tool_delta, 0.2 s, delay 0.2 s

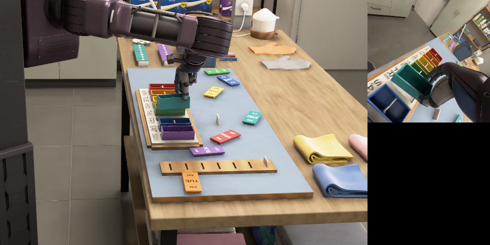R 32 655 1666, 2 100 -8, -26 8 96, 35, tips 13 16 104, 20 63 105, 5 63 105, -9 36 47, -18 35 43. Base. Camera 773, 2 41 91, 100 -5 0

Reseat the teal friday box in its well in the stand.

R501501521490501513485t501515497i499493499m500492498r500499500l500500500 B500500500
